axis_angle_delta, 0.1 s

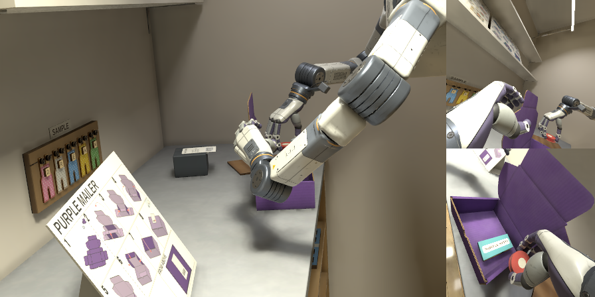R 422 -147 921, 0 0 -100, 81 59 0, 47, tips 16 13 124, 21 73 126, 4 77 125, -13 72 121, -28 90 109. L 443 170 1023, -13 -98 -12, -70 18 -69, 37, tips 15 -21 124, 21 -73 125, 4 -73 125, -13 -74 122, -27 -76 109. Base. Camera 248 1558 1335, 21 -95 -23, -98 -19 -8

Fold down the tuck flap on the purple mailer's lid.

right position: -0.3 5.1 -1.2; rotation: -0.24 -0.51 0.82 0.1; gripper: 3.3; thumb: 0.1 1.7 -0.2; index: -0.1 -1.2 -0.2; middle: 0.0 -0.3 -0.1; ring: 0.0 -0.3 -0.1; little: 0.0 0.0 0.0
left position: 0.0 0.0 0.0; gripper: 3.8; thumb: 0.0 0.0 0.0; index: 0.0 0.0 0.0; middle: 0.0 0.0 0.0; ring: 0.0 -0.1 0.0; little: 0.0 0.0 0.0
